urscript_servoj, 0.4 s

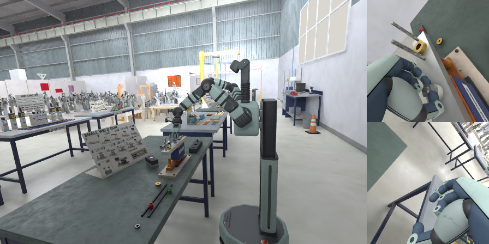R joints 159 53 44 87 75 -13 -52, 511 -409 313, 0 0 -100, 98 -20 0, 26, tips 13 13 91, 13 66 91, 5 37 62, -8 34 55. L joints 142 5 10 96 63 -36 61, 483 352 165, 0 0 -100, 17 -99 0, 5, tips 15 -26 89, 16 -51 91, 5 -37 61, -9 -34 54. Torso joints 720. Base. Camera 51 1452 518, 31 -93 -19, -95 -31 -6
servoj([2.7677, 0.9335, 0.7693, 1.5268, 1.3067, -0.2269, -0.9117]) # right
rq_move(173) # right
set_thumb([0.013, 0.013, 0.091]) # right
set_index([0.013, 0.066, 0.091]) # right
set_middle([0.005, 0.037, 0.062]) # right
set_ring([-0.008, 0.034, 0.055]) # right
servoj([2.4772, 0.0958, 0.1696, 1.6797, 1.0944, -0.6340, 1.0644]) # left
rq_move(238) # left
set_thumb([0.015, -0.026, 0.089]) # left
set_index([0.016, -0.051, 0.091]) # left
set_middle([0.005, -0.037, 0.061]) # left
set_ring([-0.009, -0.034, 0.054]) # left
set_torso([0.720])
set_base([0.000, 0.000, 0.0000])

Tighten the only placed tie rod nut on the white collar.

servoj([2.7728, 0.9356, 0.7704, 1.5331, 1.3101, -0.2252, -0.9089]) # right
set_thumb([0.013, 0.012, 0.091]) # right
set_ring([-0.008, 0.034, 0.056]) # right
servoj([2.7538, 0.3006, 0.0885, 2.0738, 0.7247, -0.0727, 0.4655]) # left
rq_move(255) # left
set_thumb([0.015, -0.037, 0.085]) # left
set_index([0.017, -0.040, 0.086]) # left
set_middle([0.005, -0.037, 0.056]) # left
set_ring([-0.009, -0.034, 0.051]) # left
set_base([0.000, 0.000, 0.0001])
